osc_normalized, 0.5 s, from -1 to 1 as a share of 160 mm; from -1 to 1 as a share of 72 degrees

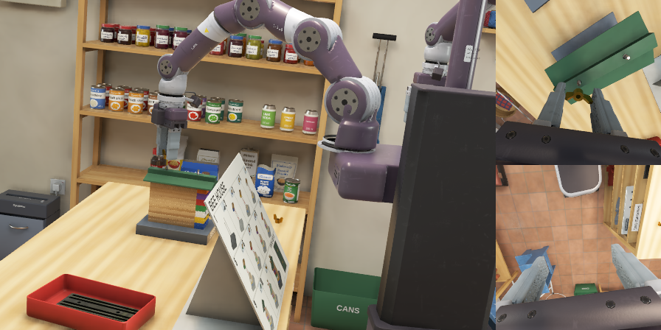R 346 -58 357, 0 0 -100, 0 100 0, 94. L 275 616 212, 0 0 -100, -78 -63 0, 38. Base. Camera -1407 432 611, 97 -2 -24, 1 -99 10

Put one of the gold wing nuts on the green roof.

[0.000, 0.000, 0.000, 0.000, 0.000, 0.000, -1.00, 0.014, -0.015, -0.024, 0.000, 0.000, 0.000, 0.36, 0.000, 0.000, 0.000]
